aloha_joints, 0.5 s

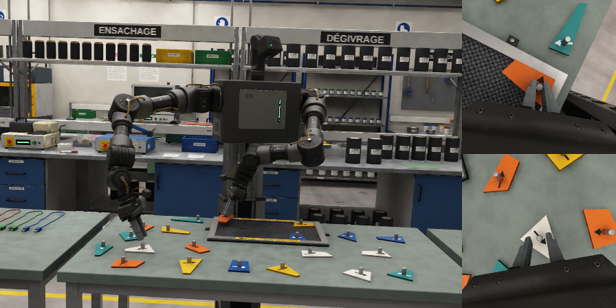R joints 81 66 -125 72 -32 28 -140, 480 -548 55, 17 37 -91, 91 -41 0, 28. L joints 61 -17 -112 104 -58 -40 -75, 199 -166 48, -3 -40 -92, -100 8 0, 12. Torso joints 891. Base. Camera 2172 -731 581, -95 28 -14, 28 96 4
[1.060, -0.288, -1.959, 1.819, -1.011, -0.690, -1.312, 0.11, 1.413, 1.144, -2.183, 1.250, -0.559, 0.487, -2.448, 0.26, 0.891, 0.000, 0.000, 0.000]

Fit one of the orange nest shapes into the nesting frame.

[1.050, -0.264, -1.968, 1.814, -0.969, -0.692, -1.361, 0.00, 1.363, 1.119, -2.174, 1.215, -0.521, 0.493, -2.440, 0.26, 0.891, 0.000, 0.000, 0.001]
